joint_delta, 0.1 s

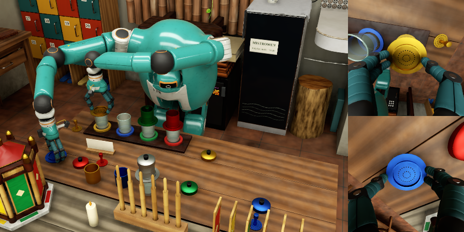R joints 98 68 -79 75 94 -77 -28, 601 -332 780, 1 0 -100, 54 84 1, 75, tips 0 -46 146, 12 45 147, -12 45 147. L joints 130 2 -80 70 -80 84 10, 364 -235 875, 0 -1 -100, 9 -100 1, 64, tips 0 40 146, 12 -41 147, -12 -40 147. Torso joints 384. Base. Camera 1580 525 1723, -80 -27 -54, -31 95 -2

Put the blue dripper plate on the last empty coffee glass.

R500499500499500500500501t500500500i500500500m500500500 L496498497500497496501485t500486498i500511499m500511499
